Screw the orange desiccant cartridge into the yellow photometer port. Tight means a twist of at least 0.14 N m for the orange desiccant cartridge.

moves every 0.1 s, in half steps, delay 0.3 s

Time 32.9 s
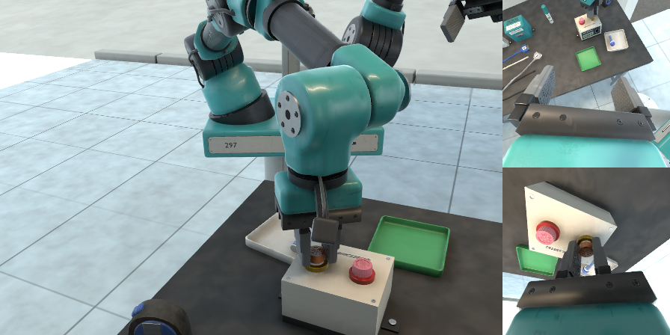C526 R520595370500600500400500497022 L592538438445555437439526575094

R500500500501604497500
R500500500500602500500
R500500500500602500500
R500500500499602498500
R500500500500602500500
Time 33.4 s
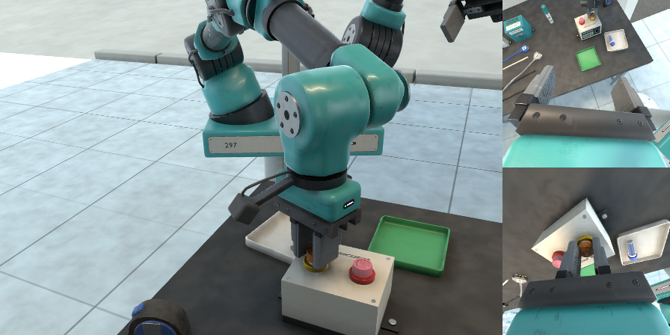C526 R520595370500600500443500582023 L592538438445555437439526575094

R500500500500604500500
R500500500500604500500
R500500500500604500500
R500500500499584498510
R500500500499542498509
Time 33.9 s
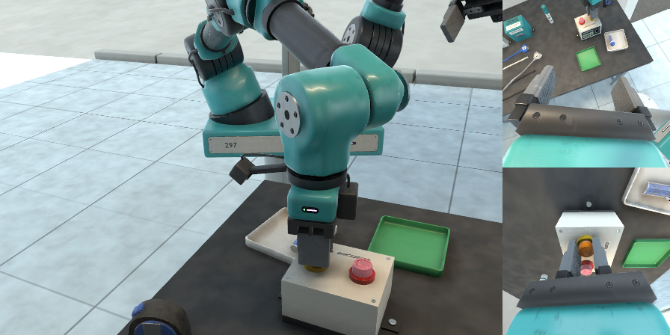C526 R520595370500600500536500593023 L592538438445555437439526575094

R500500500500512500500
hold
R500500500500480500500
R500500500500438500500
R500500500500406500500
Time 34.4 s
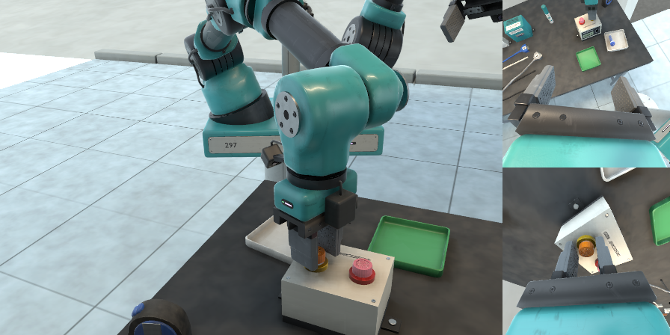C526 R520595370500600499576500565032 L592538438445555437439526575094

R500502500500398500500
R500502500500396500500
R500500500498396501500
R500500500498398501500
R500500500500398500500
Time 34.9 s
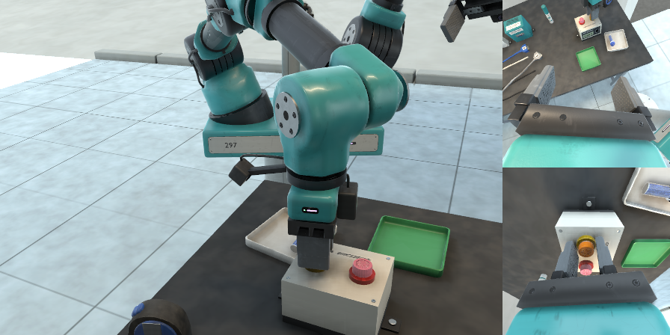C526 R520595370501600500516500599032 L592538438445555437439526575094

R500500500501398502500
R500500500498396501500
R502500499500398500500
R500500500500398500500
R500500500500398500500
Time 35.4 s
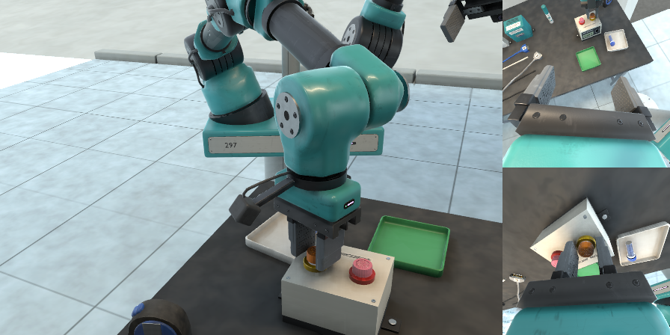C526 R520595370500600500426500567032 L592538438445555437439526575094

R500498500498396501500
R500500500498396501500
R500500500500398500500
R500502500500398500500
R500500500498398501500
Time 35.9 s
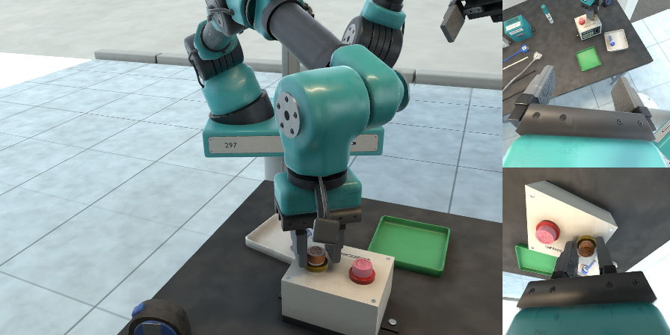C526 R520595370500600499403500475032 L592538438445555437439526575094

R500498500498396501500
R500500500501398502500
R500500500501398502500
R500500500500398500500
R500500500498398501500
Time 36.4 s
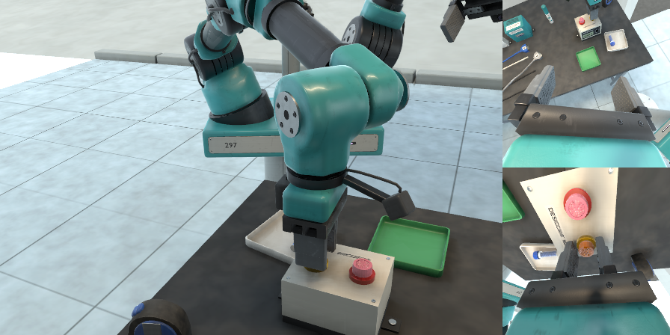C526 R520595370500600500467500406032 L592538438445555437439526575094

R500500500498396501500
R500500500500396500500
R500500500500398500500
R500500500500400500500
R500500500500398500500
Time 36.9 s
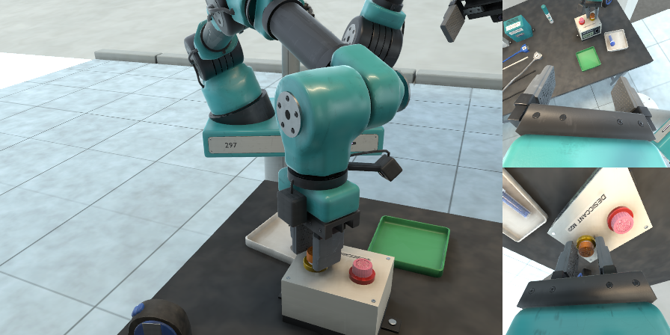C526 R520595370500600500561500421032 L592538438445555437439526575094

R500502500500396500500
R500500500498402501500
R500500500498442501500
R500500500500480500500
R500500500
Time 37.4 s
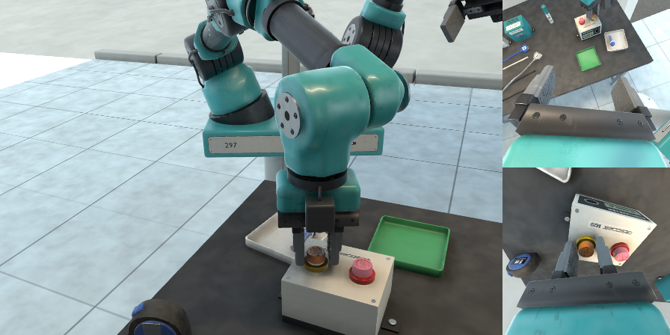C526 R520595370500600500600500505032 L592538438445555437439526575094

hold
R500500500500502500468
hold
R500500500500500500500
hold
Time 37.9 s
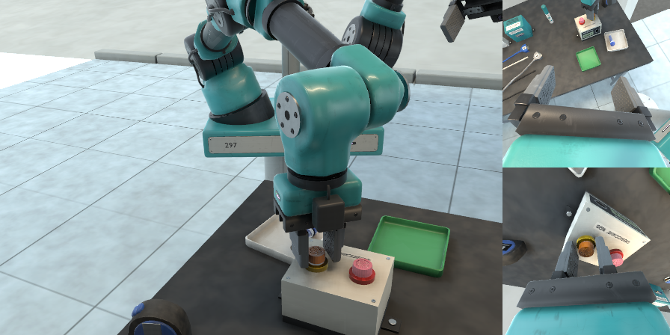C526 R520595370500600500597500522031 L592538438445555437439526575094

R500500500500506500500
R500500500500544500500
R500500500500584500500
R500500500500600500500
R500500500502602499500
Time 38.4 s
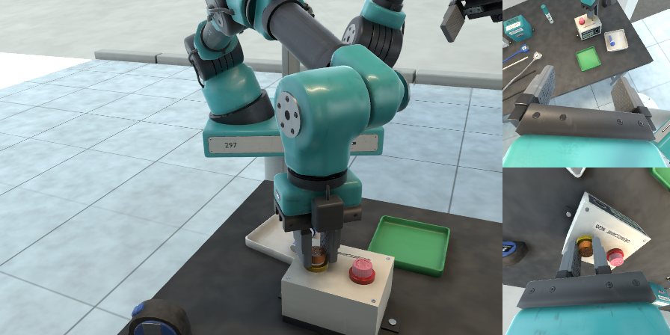C526 R520595370500600500599500516022 L592538438445555437439526575094

R500500500501602497500
R500500500499602498500
R500500500500602500500
R500500500500602500500
R500500500499602498500
